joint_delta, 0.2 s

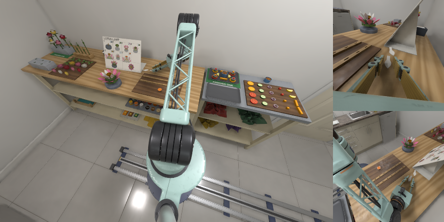R joints 82 73 69 66 78 -141, 460 -847 25, 85 31 -42, 34 -94 0, 36. Torso joints 166. Base. Camera 2 141 745, 18 -55 -81, -95 -31 0

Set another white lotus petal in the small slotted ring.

R499499501497496501464 B500500500
